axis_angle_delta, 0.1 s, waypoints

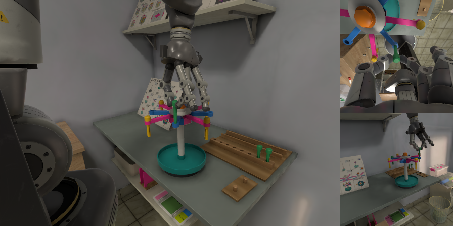R 336 -264 303, -17 13 -98, -84 -54 7, 14, tips 0 -20 175, 30 95 176, 0 17 177, -30 105 172. Base. Camera -177 -198 444, 94 -9 -33, -11 -99 -4

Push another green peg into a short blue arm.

position: 0.0 0.0 -1.9; rotation: 0.05 -0.80 -0.60 0.8; gripper: 0.0; thumb: 0.0 2.5 -1.2; index: 0.0 0.0 0.0; middle: 0.0 -3.8 -2.1; ring: 0.0 0.3 -0.2
base: 0.0 0.0 -0.1
